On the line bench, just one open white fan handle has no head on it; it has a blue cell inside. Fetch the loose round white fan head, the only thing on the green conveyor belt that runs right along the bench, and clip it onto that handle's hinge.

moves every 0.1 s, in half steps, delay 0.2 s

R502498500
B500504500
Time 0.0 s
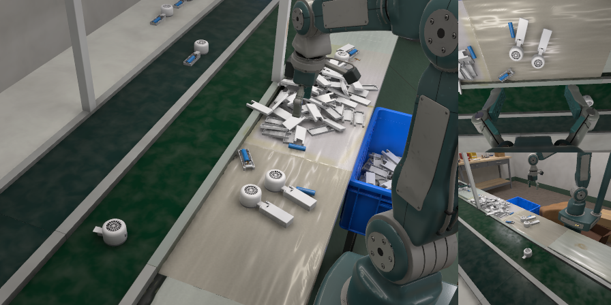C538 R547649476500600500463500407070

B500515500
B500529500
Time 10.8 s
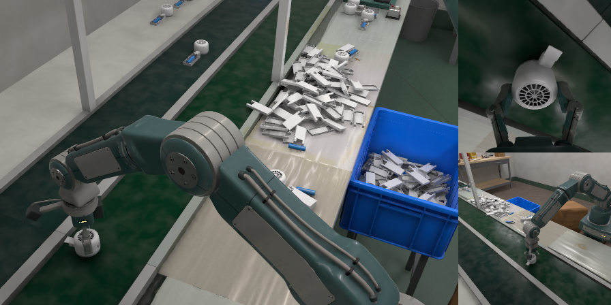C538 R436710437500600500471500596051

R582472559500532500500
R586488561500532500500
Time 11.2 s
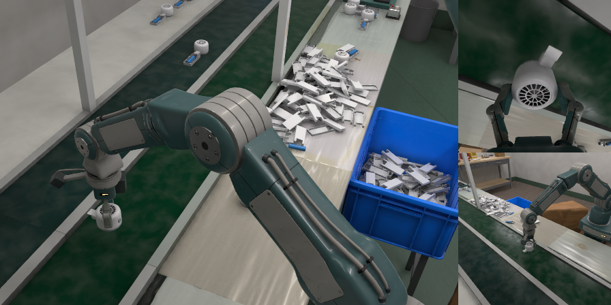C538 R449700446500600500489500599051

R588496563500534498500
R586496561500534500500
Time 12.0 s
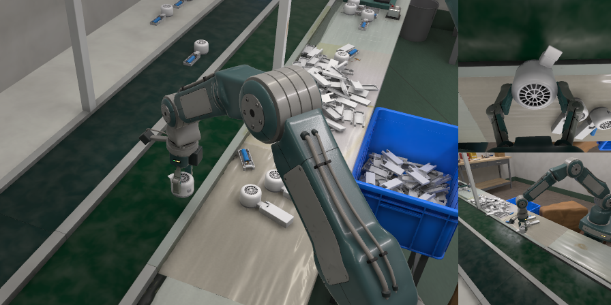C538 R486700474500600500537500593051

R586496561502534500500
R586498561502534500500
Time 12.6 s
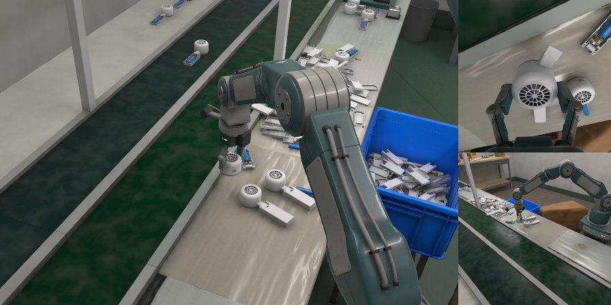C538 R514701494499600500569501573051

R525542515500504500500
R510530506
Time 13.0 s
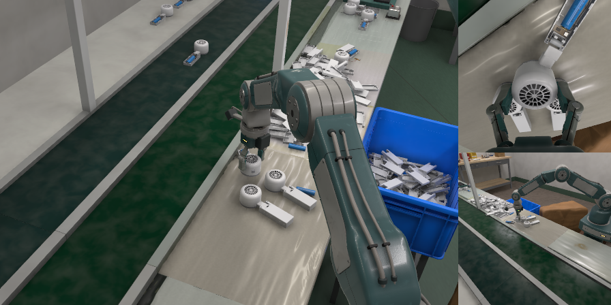C538 R525709502500600500576500565051

hold
hold
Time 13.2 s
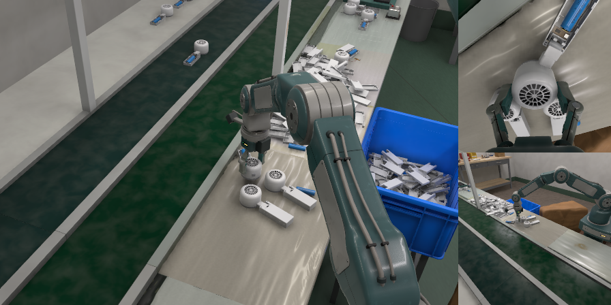C538 R526712502500600500576500565051

hold
R500496496
hold
R500496496
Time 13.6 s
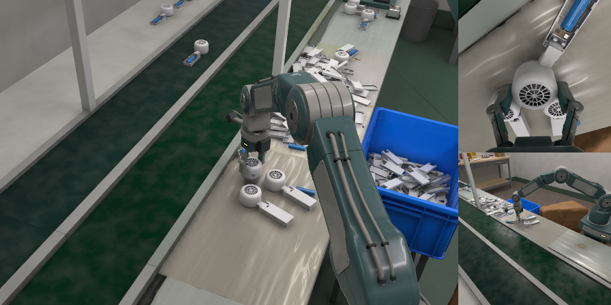C538 R526712502500600500576500565051

hold
hold
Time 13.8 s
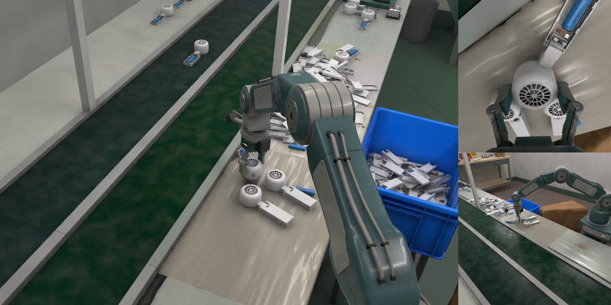C538 R525712502500600500576500565051

hold
R506498502
R512504506
R510510504500498500500
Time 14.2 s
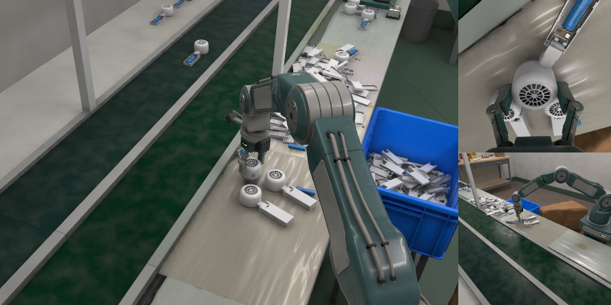C538 R525712502500600500576500565051

R504514500
R502516498502500500500
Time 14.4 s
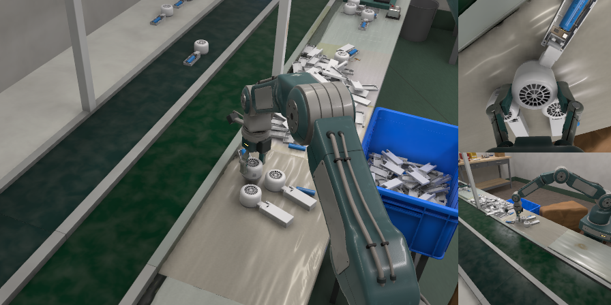C538 R526712503500600500576500565051

R502514498
R500508498
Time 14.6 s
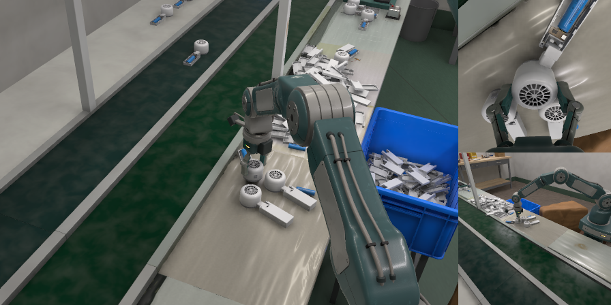C538 R527714503500600500575500566051

R500504498
hold
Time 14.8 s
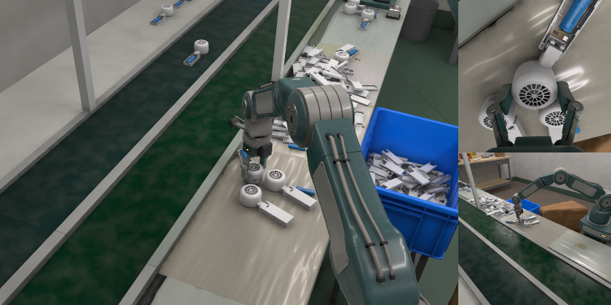C538 R527716503500600500575500566051

hold
hold
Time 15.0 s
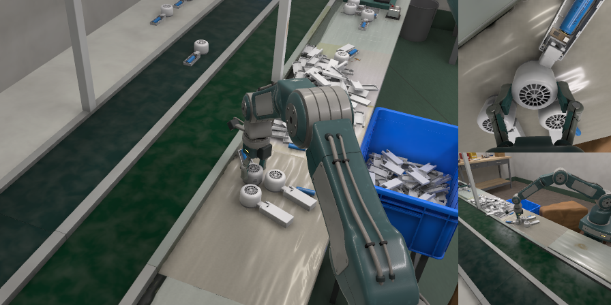C538 R527717503500600500575500566051

R502496498500500500514
hold
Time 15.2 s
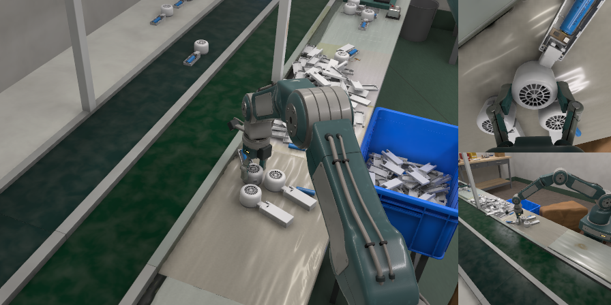C538 R527717503500600500575500566051

hold
hold
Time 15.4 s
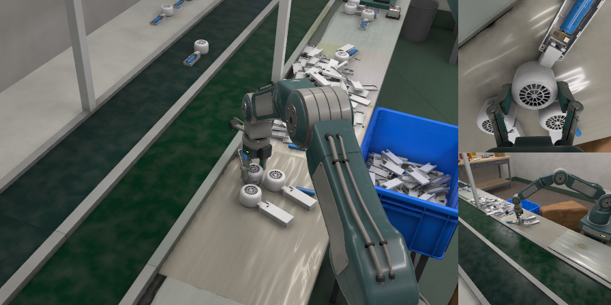C538 R527717503500600500575500566052

R500490498
R500478498
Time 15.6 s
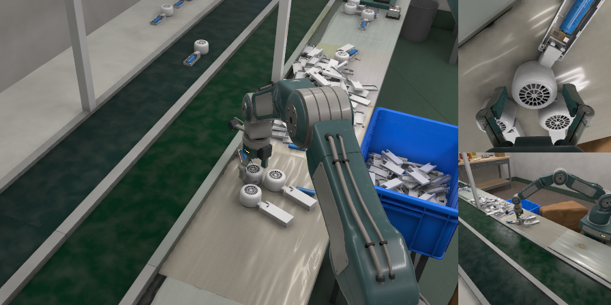C538 R527717503500600500575500566066

R500468500
R500464502
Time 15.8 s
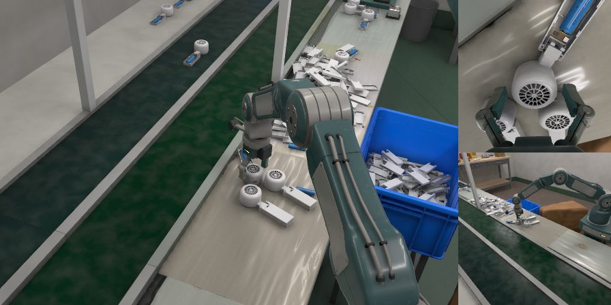C538 R527717503500600500575500566065

R500470508500506500500
R499482516500516500500
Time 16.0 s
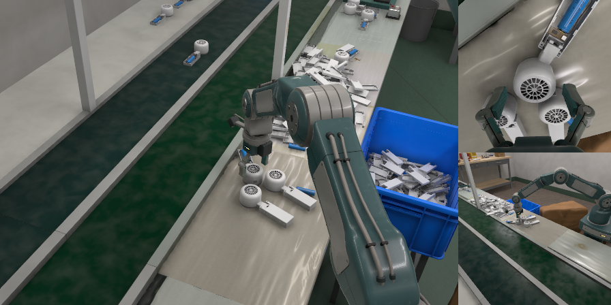C538 R527714503500600500575500566065

R497492522500524502460
R495496524500528502460
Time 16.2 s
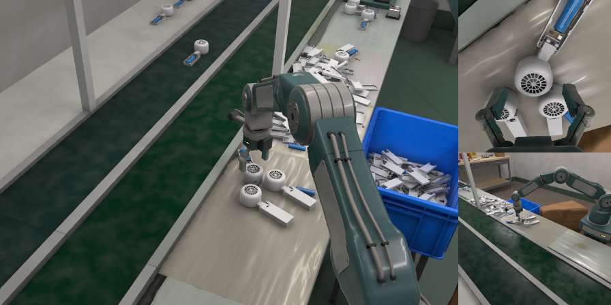C538 R527711504500600500576500564065

R495496524500528500460
R495502524500528500460
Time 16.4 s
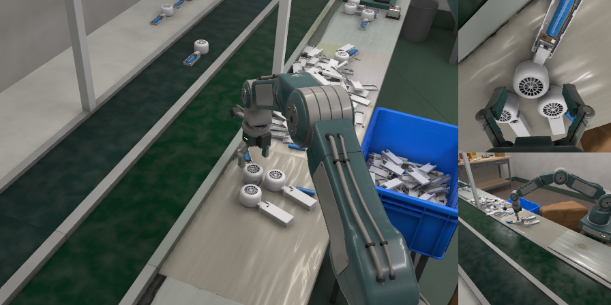C538 R526710507500600500582500557065

R497508518500520500460
R500518510500510500476
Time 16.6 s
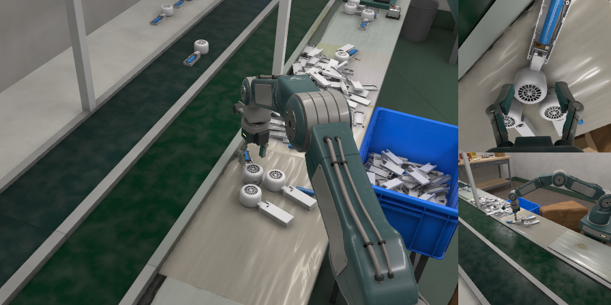C538 R526710510500600500588500548043

R500520502
R500518498
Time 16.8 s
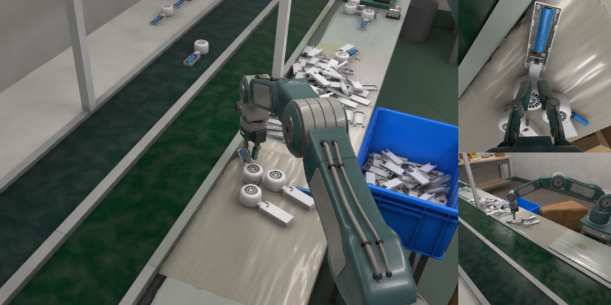C538 R525711512500600500591500541002

R500508498
hold
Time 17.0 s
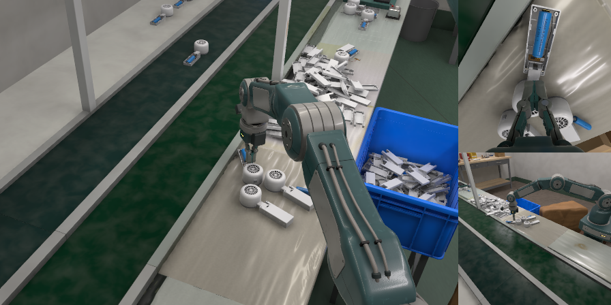C538 R525714513500600499592500539000

hold
hold
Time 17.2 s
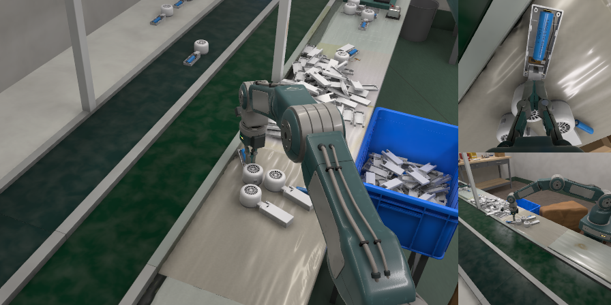C538 R525716513500600500592500540000

R502498498
R502504498
R500508498
R500508498
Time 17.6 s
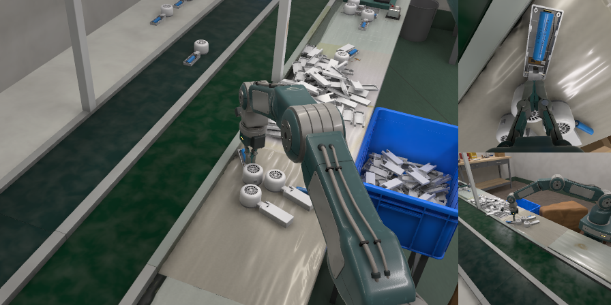C538 R525716513500600500592500540000

R500506498
R502508498
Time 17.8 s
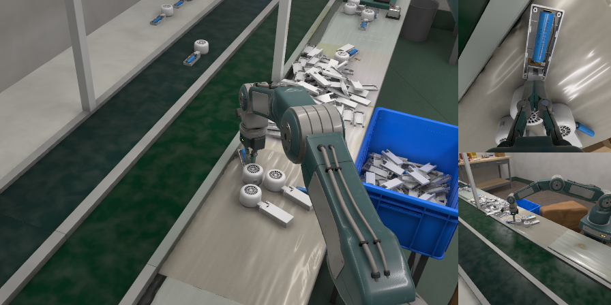C538 R525717513500600500592500540000

R502512498
R502516498
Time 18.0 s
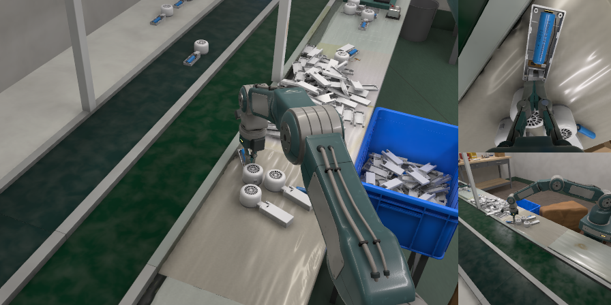C538 R525718513500600500592500540000

R502522496
R502526496
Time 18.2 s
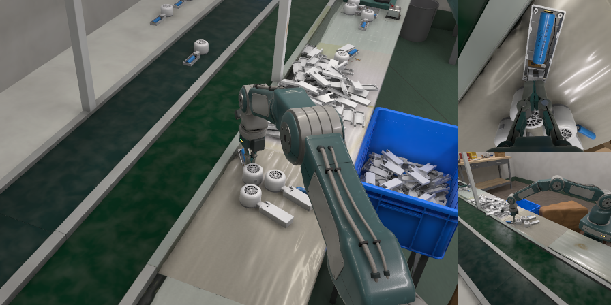C538 R525718513500600500592500540000

R502530496
R502536496
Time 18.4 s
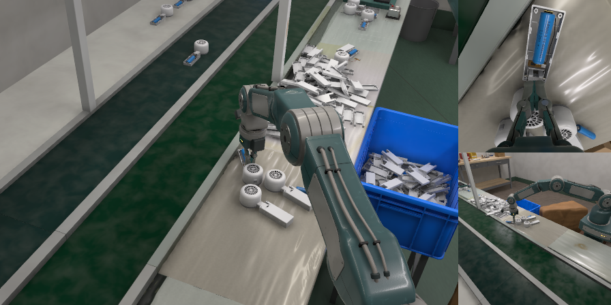C538 R525718513500600500592500540000

R502540496
R500498500
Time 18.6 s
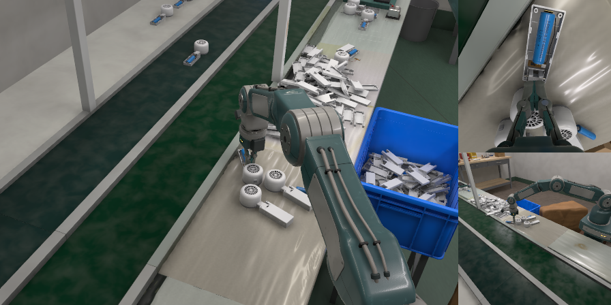C538 R525718513500600500592500540000

R502498498
hold
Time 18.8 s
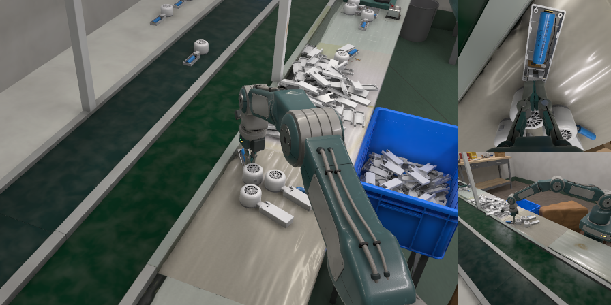C538 R525718513500600500592500540000

hold
hold
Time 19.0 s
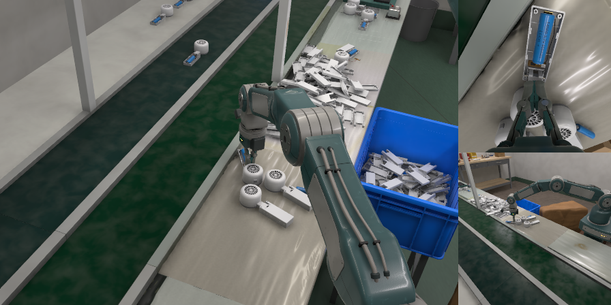C538 R525718513500600500592500540000

hold
R500486496
